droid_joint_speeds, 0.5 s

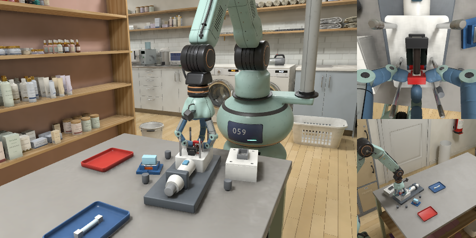R joints 4 27 112 1 32 107, 436 -31 861, 0 0 -100, -37 -93 0, 23, tips 0 -21 132, 19 11 132, -13 7 131. Torso joints 256. Base. Camera 1120 284 1145, -84 -47 -26, -48 88 -3

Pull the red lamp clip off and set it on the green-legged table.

[0.00, 0.00, 0.00, 0.00, 0.00, 0.00, 0.99, 0.000, 0.008, -0.004, -0.008, -0.006, -0.005, 0.008, -0.005, -0.005, 0.000, 0.000, 0.000, 0.000]
